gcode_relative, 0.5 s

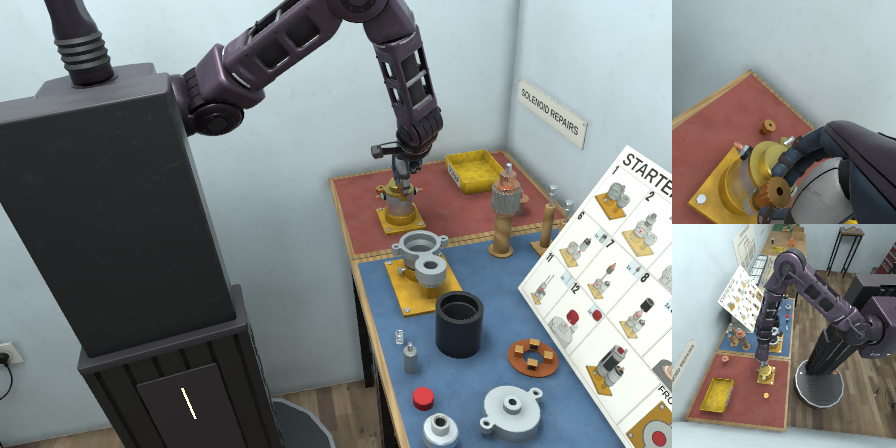R 75 -502 115, 0 0 -100, 99 -16 0, 25, tips 13 21 104, 20 58 105, 5 58 105, -8 34 55, -18 33 50. Base. Camera -776 -179 645, 81 -16 -56, -27 -96 -11

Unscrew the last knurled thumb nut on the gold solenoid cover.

G91 G1 X0.1 Y-0.1 Z-0.3 A0.1 B-0.1 C2.8 S5.1
M100 (thumb) 0.2 3.4 0.3
M100 (index) -0.5 -3.5 0.0
M100 (middle) 0.0 -3.4 0.1
